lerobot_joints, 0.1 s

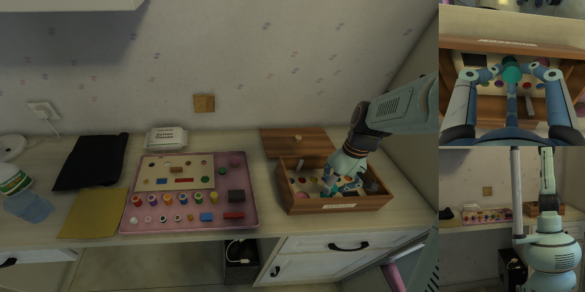R joints 22 15 108 3 52 -89, 387 -163 80, -7 1 -100, 42 91 -2, 33, tips 0 -24 146, 22 12 146, -21 12 146. Torso joints 208. Base. Head -3 46. Camera 57 206 617, 70 -3 -72, -5 -100 0
{"j1.pos": 21.7, "j2.pos": 15.2, "j3.pos": 107.6, "j4.pos": 3.3, "j5.pos": 51.9, "j6.pos": -88.8, "grip.pos": 23, "thumb_x.pos": 0.0, "thumb_y.pos": -24.0, "thumb_z.pos": 146.0, "index_x.pos": 21.7, "index_y.pos": 11.8, "index_z.pos": 146.1, "middle_x.pos": -21.2, "middle_y.pos": 12.1, "middle_z.pos": 145.8, "t1.pos": 207.6, "forward.pos": 0.0, "left.pos": 0.0, "turn_left.pos": 0.0, "pan.pos": -2.8, "tilt.pos": 45.7}

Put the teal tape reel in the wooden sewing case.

{"j1.pos": 21.6, "j2.pos": 15.5, "j3.pos": 107.8, "j4.pos": 3.2, "j5.pos": 51.2, "j6.pos": -88.6, "grip.pos": 13, "thumb_x.pos": 0.0, "thumb_y.pos": -16.1, "thumb_z.pos": 142.8, "index_x.pos": 11.1, "index_y.pos": 5.3, "index_z.pos": 141.8, "middle_x.pos": -10.9, "middle_y.pos": 6.4, "middle_z.pos": 141.7, "t1.pos": 207.7, "forward.pos": 0.0, "left.pos": 0.1, "turn_left.pos": 0.0, "pan.pos": -2.9, "tilt.pos": 45.7}
